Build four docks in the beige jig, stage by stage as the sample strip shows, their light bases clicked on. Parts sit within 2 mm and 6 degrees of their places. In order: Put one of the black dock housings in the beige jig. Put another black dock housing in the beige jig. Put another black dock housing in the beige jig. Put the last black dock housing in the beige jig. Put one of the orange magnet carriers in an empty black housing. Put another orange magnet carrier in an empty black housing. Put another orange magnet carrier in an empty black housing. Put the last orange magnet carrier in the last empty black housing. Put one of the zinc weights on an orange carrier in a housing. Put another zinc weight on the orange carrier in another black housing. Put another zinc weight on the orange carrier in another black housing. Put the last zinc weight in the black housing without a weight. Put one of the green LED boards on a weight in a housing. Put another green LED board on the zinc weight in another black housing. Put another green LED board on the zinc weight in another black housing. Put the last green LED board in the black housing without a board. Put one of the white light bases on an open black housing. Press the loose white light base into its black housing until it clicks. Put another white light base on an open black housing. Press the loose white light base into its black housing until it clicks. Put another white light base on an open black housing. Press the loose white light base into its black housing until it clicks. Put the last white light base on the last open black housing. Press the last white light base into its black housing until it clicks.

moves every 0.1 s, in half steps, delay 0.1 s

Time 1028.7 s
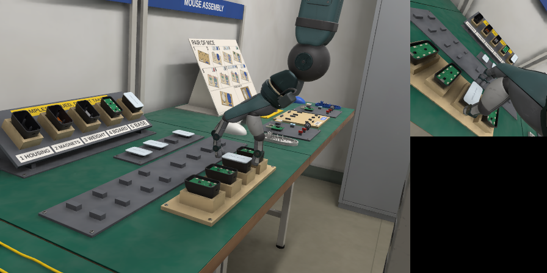C516 R525562437500600502412500547064t516507625i523586626m507586625e566423418

R500488500498502499500
R500482500497504501500t499500500
R500480500497504501500
R500486500
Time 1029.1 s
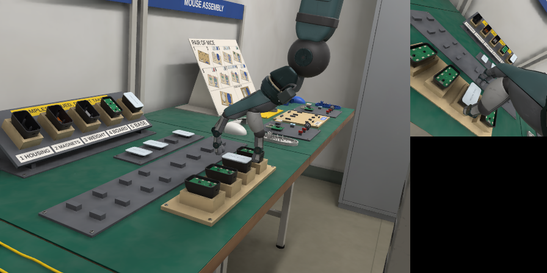C516 R525560437500600501412500548064t516507625i523586626m507587625e567421417

hold
hold
Rt500503500i500495500m500494500
Rt500509500i500489500m500488500
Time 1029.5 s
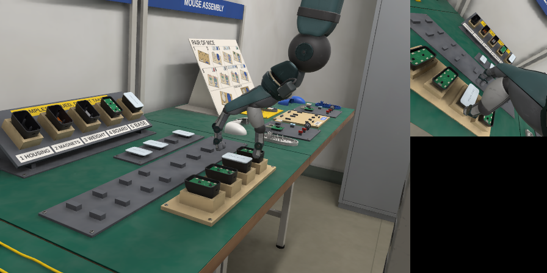C516 R525558437500600500413501549064t515507625i523586626m507587625e568419417

Rm500488500
Rt500509500i500489500m500489500
Rt500509500i500494500m500495500
Rt500500499i500498500m500499500
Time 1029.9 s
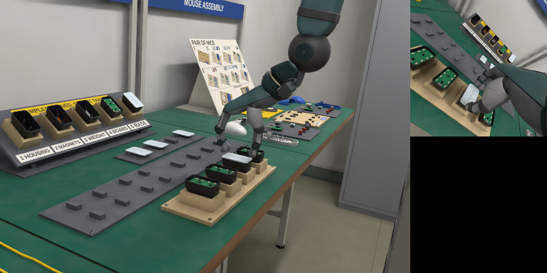C516 R525558437500600500413500549042t515516625i523574626m507573625e568419417

Rt500504499i500496499m500496499
Ri500498500m500499500
Rt500507499i500496499m500497499
Rt500503500i500501500m500501500
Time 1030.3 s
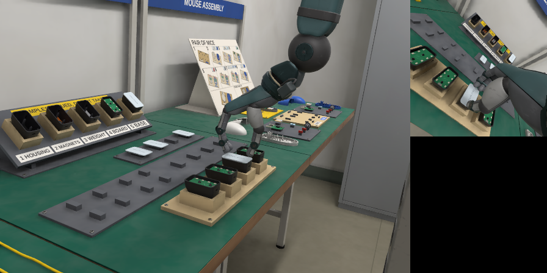C516 R525558437500600500413500549034t515521624i523570625m507570625e568419417

Rt500502500i500499500m500499500
Rt500500501i500502501m500501501
Ri500501500
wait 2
R500502500
R498506499
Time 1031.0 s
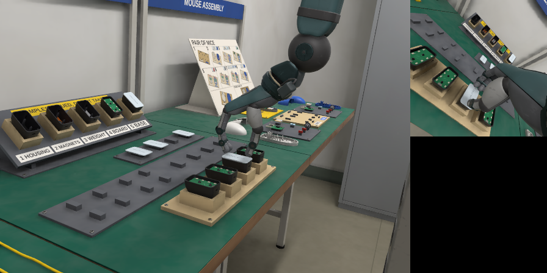C516 R525558437500600500413500549032t515523625i523571625m507571626e568419417

R498508499
R500510500
R500508500
R500510500
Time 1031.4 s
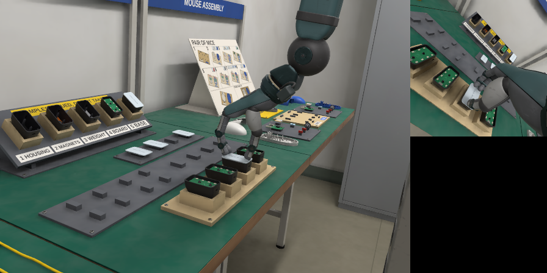C516 R525559437500600500413500549032t515523625i523571625m507570625e567421417

R500514500
R500516500t500500499
R500518500
R502520501
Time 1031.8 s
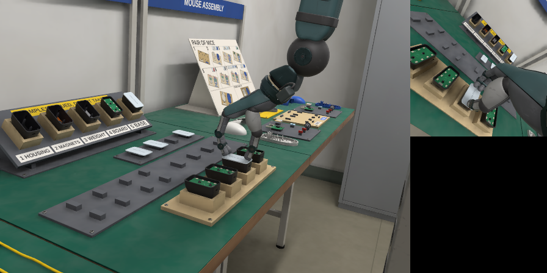C516 R525560437500600500413500549033t515522624i523570625m507569625e567421417

R503522499t500502500i501501501m499502501
R503520499t500503500m500501500
Rt500507500i500499500m500499500
hold
R503518499
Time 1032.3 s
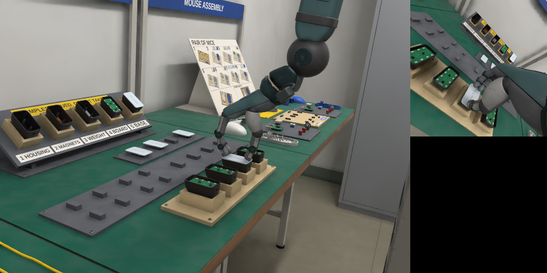C516 R525560437500600500413500549033t515521624i524569625m506569625e567421417

R502506501m500499500
R498492503
R494482506t500499500i500503501m500505501
R490476508t500486501i500513501m500514501
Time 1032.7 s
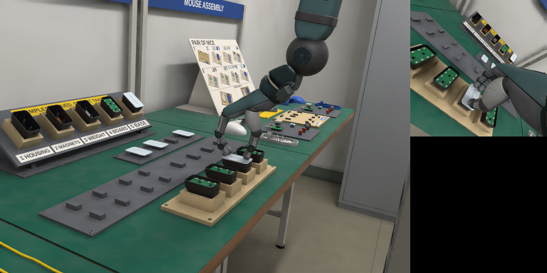C516 R524559437501600499413501549027t515526624i523569625m506568625e567421417

R472480520t500479500i500519500m500520500
R449488533500502500500t500482500i500516500m500516500
R431498546
R421506553
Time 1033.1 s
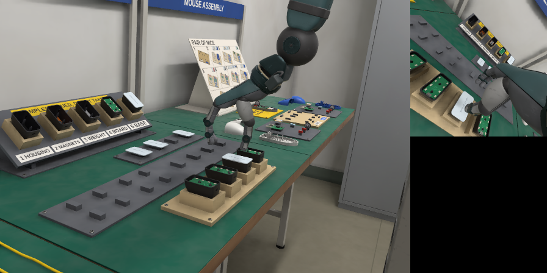C516 R518555441501600500413501549061t515509624i523586626m507586625e569419417

R416512557502502501500
R414516558
R415520556501502503500
R416520557
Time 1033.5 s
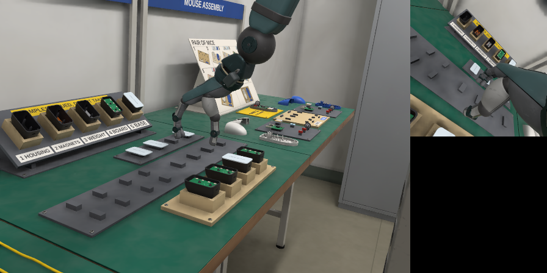C516 R501558453501600500414501550069t515505624i523589626m507589625e563428420

R416520557
R417520556502500504500
R427518548
R442514541
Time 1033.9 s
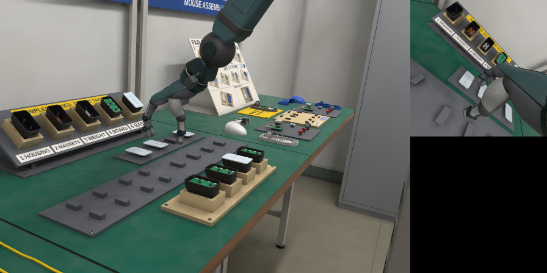C516 R482562465500600500414500551069t515505624i523589626m507589625e557442425

R458510530
R473506518
R487502508
hold
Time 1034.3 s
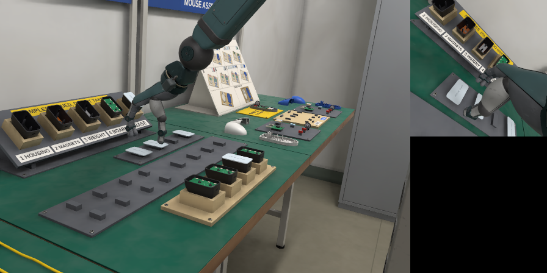C516 R473565471499600501414499551069t515505624i523589626m507589625e555452427

hold
B499500500
B492500500
R502500501500500500500 B479500500
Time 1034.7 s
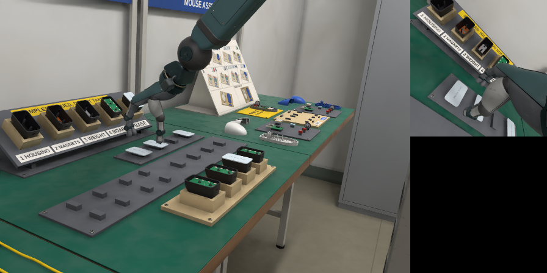C516 R472565472499600501414499551069t515505624i523589626m507589625e555452427

B464500500
B452500500
B444500500
B442500500
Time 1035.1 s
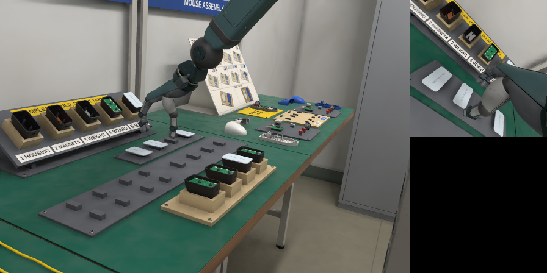C516 R481565487499600501414499551069t515505624i523589626m507589625e562452439

B443500499
B449500499
B460500500
B473500500
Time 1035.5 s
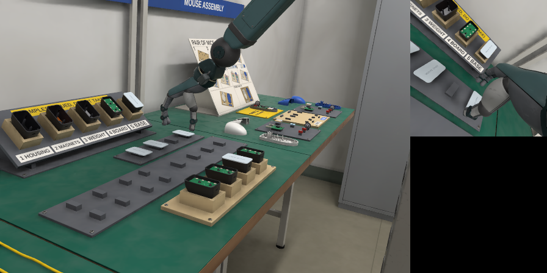C516 R492565507499600501414499551069t515505624i523589626m507589625e573452460

B488500500
hold
hold
hold
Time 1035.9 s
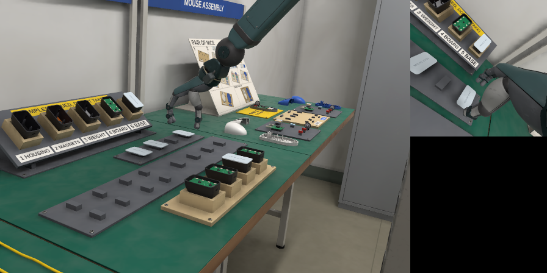C516 R494565511499600501414499551069t515505624i523589626m507589625e577452466

hold
hold
hold
R501510498
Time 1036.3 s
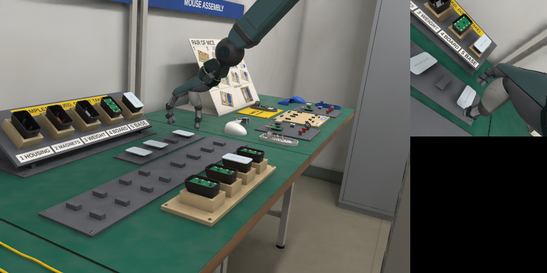C516 R494565511499600501414499551069t515505624i523589626m507589625e577452466

R503520499
R501526498
R498526499
R500522500
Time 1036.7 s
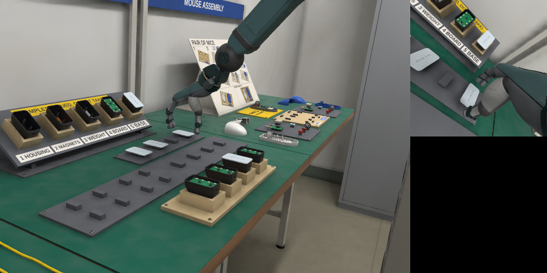C516 R494569511499600501414499551069t515505624i523589626m507589625e576455466

R501514498
R500506500
hold
hold
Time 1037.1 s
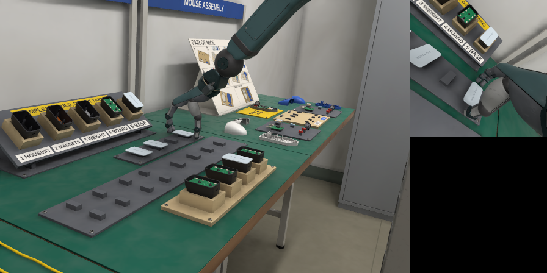C516 R494572511499600501414499551069t515505624i523589626m507589625e576458466

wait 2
R501498498t500506500i500497500m500495500
hold
Ri500497500m500495500
Rt500505500i500497500m500495500
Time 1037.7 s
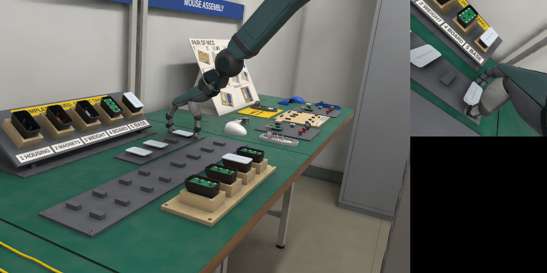C516 R495571511499600501414499551062t515508624i523587626m506585625e576457466

Rt500504500i500496500m500495500
Rt500504500m500495500
Rt500499500i500496500m500500499
Ri500496500
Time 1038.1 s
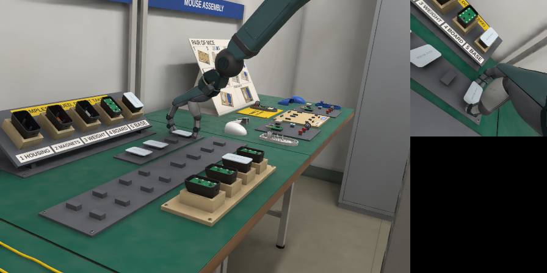C516 R495571511499600501414499551056t515511624i523583626m506582626e576457466

Ri500496500
Rt500503500i500501500m500499500
Rt500508500i500499500m500497500
Rt501509500m500496500
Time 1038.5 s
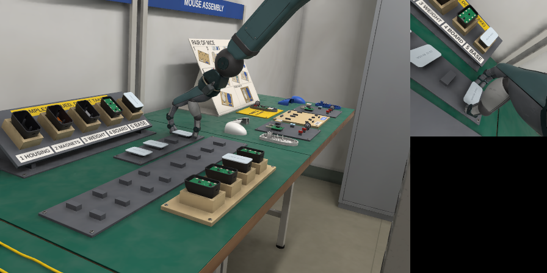C516 R495571511499600501414499551056t515510624i524581626m506582625e576457466

Ri500497500
R500496500m500496500
R500490500i500496499
R501482498t500506499
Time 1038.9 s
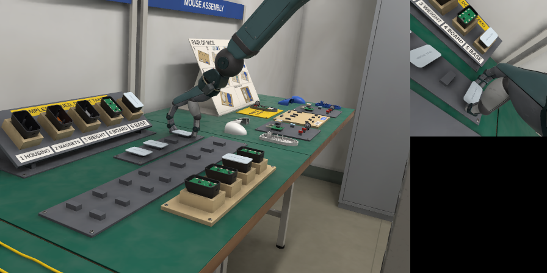C516 R495571511499600501414499551054t515512625i524582626m507581625e576457466

R505474496
R520462487
R537452477
R560454460
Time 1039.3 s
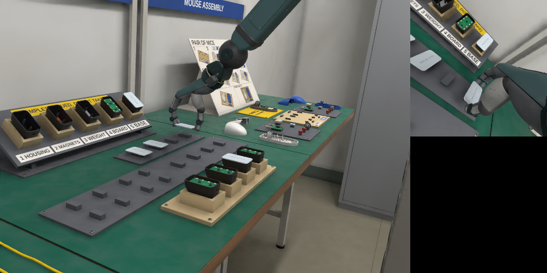C516 R497564509499600501414498551054t515512624i524581625m507581625e577451466

R578466448
R586476442
R589484442498498499500
R590492440
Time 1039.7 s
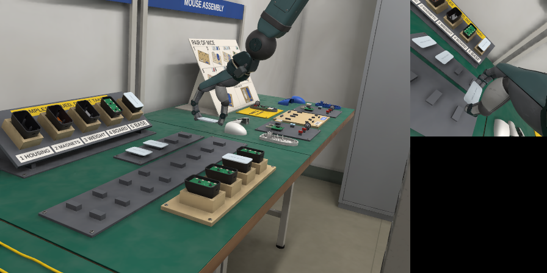C516 R514557498498600501414498551054t515512624i524581625m507581625e583434462

R590496440
R590498440498498499500
R588500440
R579502447501498498500
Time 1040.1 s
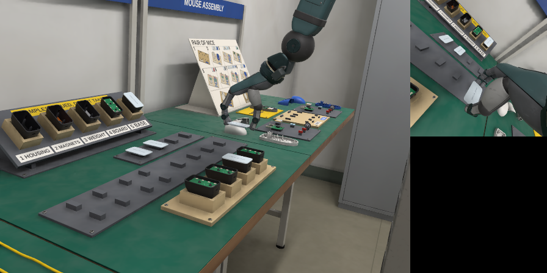C516 R533556485498600501414498550054t515512624i524581625m507581625e588423458

R565502457
R545502468
R529502478498500499500
R514502490
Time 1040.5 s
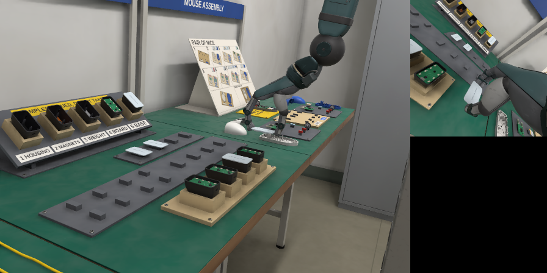C516 R546557477498600501413498549054t515512624i524581625m507581625e591419456

hold
hold
hold
R504500508501500498500
R509500518501502498500
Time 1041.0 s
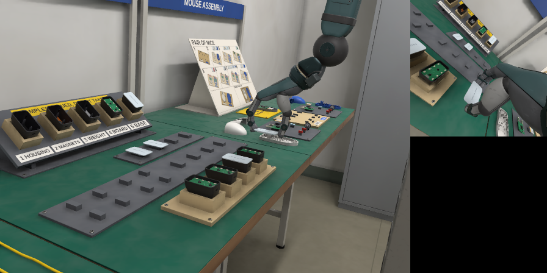C516 R547557476499600501413498549054t515512624i524581625m507581625e591419456

R518500531504502498500
R524500540508500496500
R522500536509496497500
R514500526508496496500
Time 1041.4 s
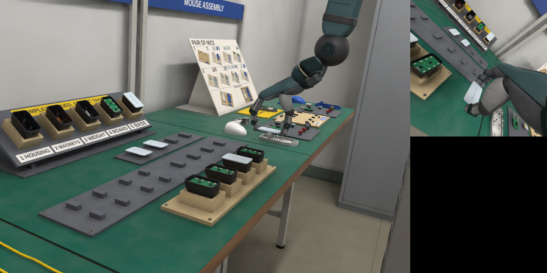C516 R550557482501600504413499550054t515512624i524581625m507581625e593418459

R508500513
hold
hold
hold
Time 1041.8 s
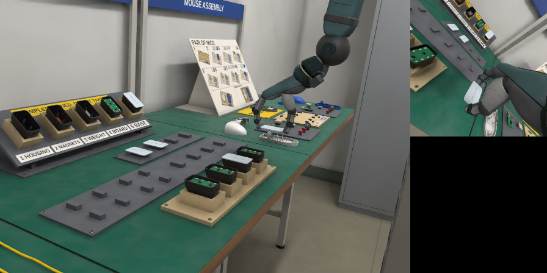C516 R552557485502600507412499548054t515512624i524581625m507581625e594418460

B504500500
B515500500
B531500500
B544500500
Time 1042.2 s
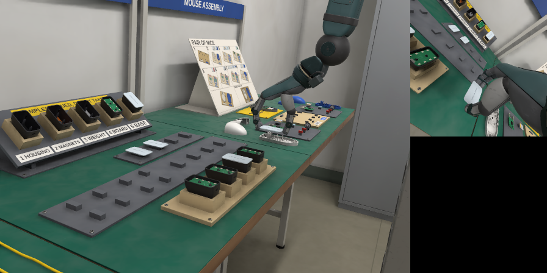C516 R551557482502600507412499548054t515512624i524581625m507581625e593418458

B553500500
B555500500
B552500500
B544500500
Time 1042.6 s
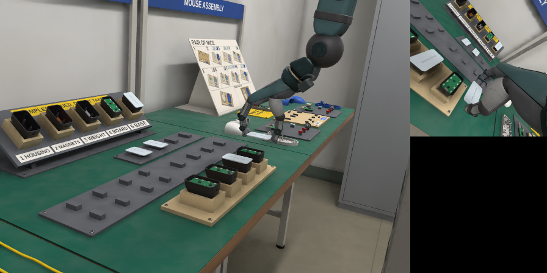C516 R539557462502600507412499548054t515512624i524581625m507581625e582418440

B531500500
B515500500
hold
hold
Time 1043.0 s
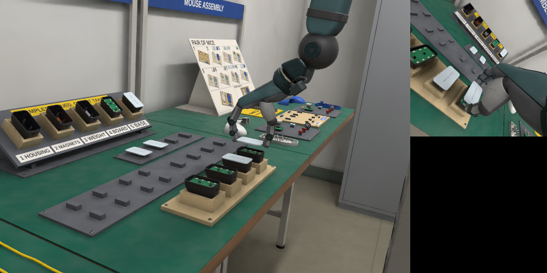C516 R534557452503600507412499548054t515512624i524581625m507581625e576418428

hold
hold
hold
hold
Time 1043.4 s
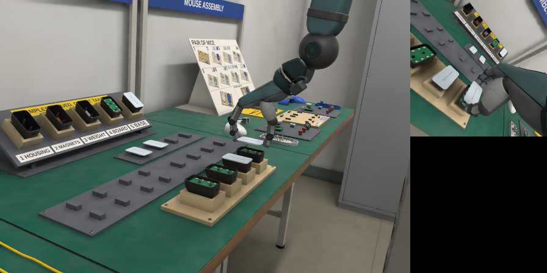C516 R534557453502600507412499548054t515512624i524581625m507581625e576418428

hold
hold
R502508501
R501514503
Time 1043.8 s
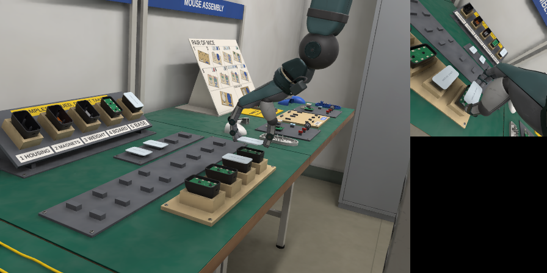C516 R534557453502600507412499548054t515512624i524581625m507581625e576418428

R501520503
R502522501
R500516500
R500510500
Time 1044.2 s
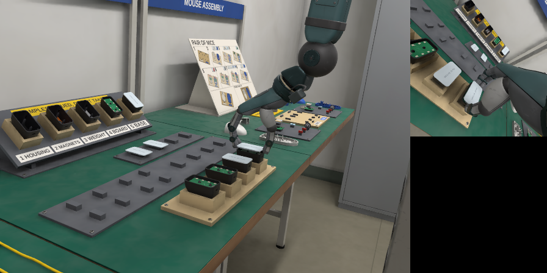C516 R535561453503600507413499548054t515512624i524581625m507581625e574422429

R500504500
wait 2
Rt500504500i500499500m500498499
Rt500499500i500499500m500499500
Rt500498500i500502500m500502500
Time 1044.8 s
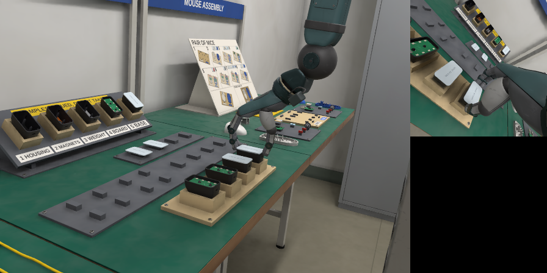C516 R534562453503600507413499548054t515511624i524581625m507581625e573423430

Rt500496500i500504500m500505500
Rt500496500i500505500m500505500
Ri500504500m500504500
hold
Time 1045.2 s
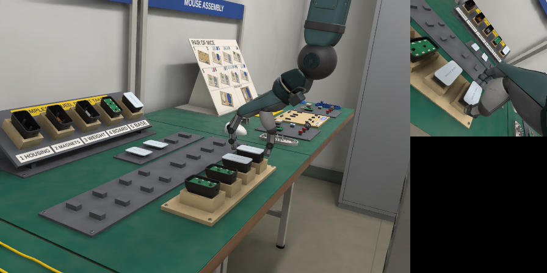C516 R534562453503600507413499548061t515508624i524584625m507585625e573423430

hold
R500496500499502502500
R502488501493508503500
R501482503491514503500
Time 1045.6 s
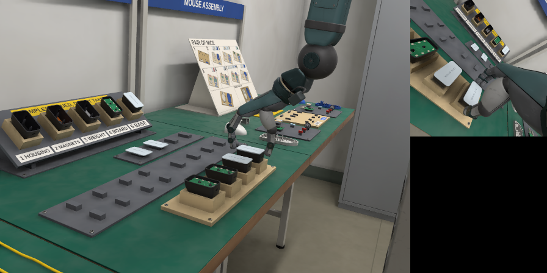C516 R534561453502600507413499550065t515506624i524586625m507586625e573423430

R501480503489516502500
R500484500492512502500
hold
R500498500t500501500
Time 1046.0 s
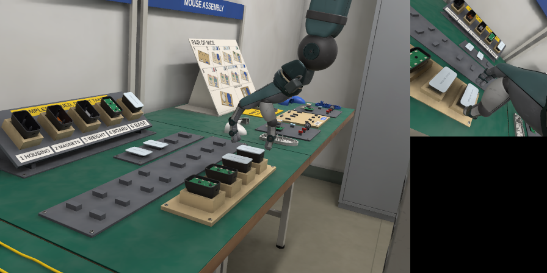C516 R534558453500600500418501558065t515506624i524586625m507586625e576419429

hold
Rt500513500i500487500m500488500
Rt500513500
Rt500512500i500488500m500488500
Rt500501500i500499500m500499500
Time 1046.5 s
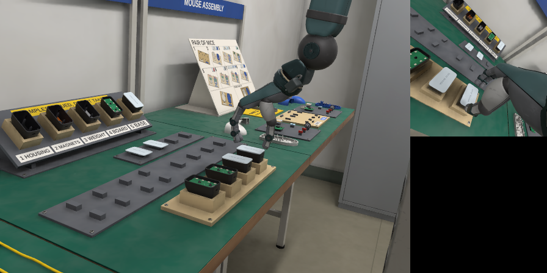C516 R534558453501600500418501558047t515515624i524577625m507578626e576419429

Rt500504500i500498500m500498500
Rt500502500i500497500m500497500
Rt500504500
Rt500501500i500499500m500499500
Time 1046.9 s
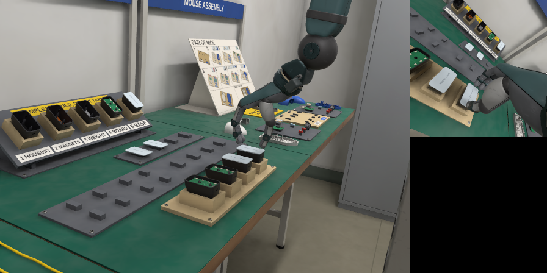C516 R534558453501600500418501558038t515520624i524573625m507574625e576419429

Rt500506499i500498500m500497499
Rt500501500i500499500m500499500
Rt500505499i500497499m500497499
Rt500499500i500501500m500500501
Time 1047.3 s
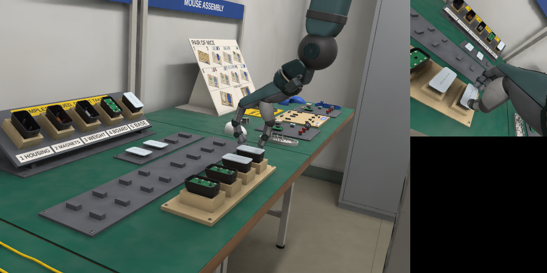C516 R534558453501600500418501558029t515525624i524569625m507570625e576419429

Rm500501500
Rt500498501
hold
R500502500
R498506499
R498508499
R499510497
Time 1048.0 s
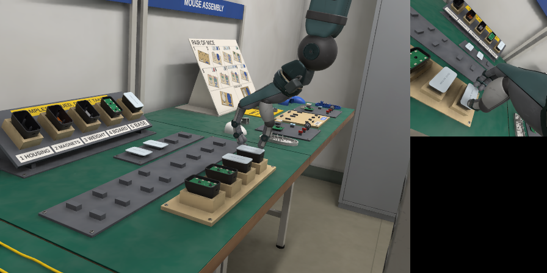C516 R534558453501600500418501558033t515523625i524571625m507571625e575420429

R499508497500500500500
R500508500
R500512500
R500514500
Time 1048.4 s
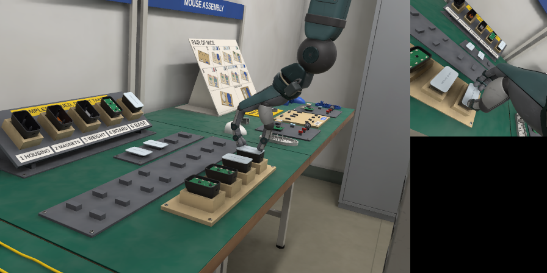C516 R534560453500600500418500558033t515523625i524571625m507571625e574421429

R501518498m500500501
R503520499
R503522499i500501501
hold
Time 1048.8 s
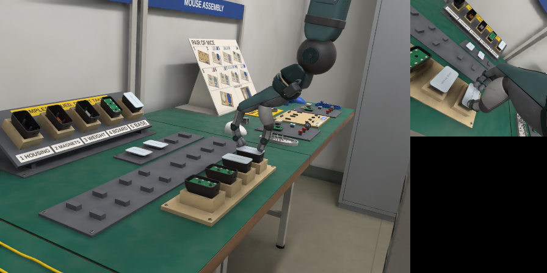C516 R534560453500600500418500558033t515522624i524570625m506570625e574421430

Rt500502500
hold
Rt501503500i500502501m500502501
R503514499
R500500500i500503501
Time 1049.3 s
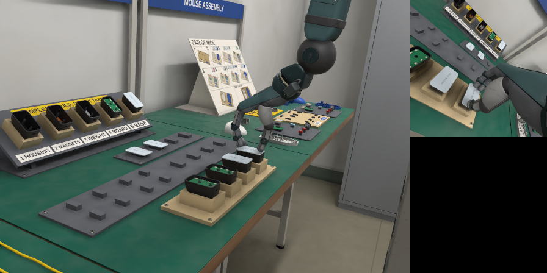C516 R534560453500600500418500558033t515522624i524570625m506570625e574421430

R496488502t501490500i500516500m500515501
R491480503t501480500i500524499m500523500
R476476508500498500500t500482500i500516499m500517499
R452480511500496500500m500507499
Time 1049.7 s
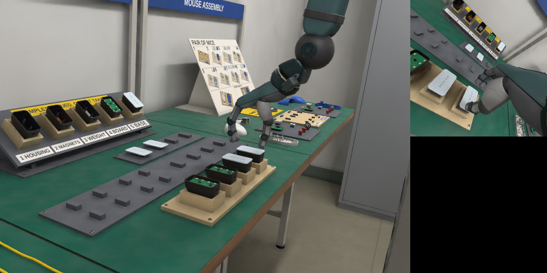C516 R532557454500600499418501557061t516511625i524588626m506587626e575419428

R427490516500494500500i500499500
R409500521500492500500m500499500
R398506524502492501500
R396512522502492501500
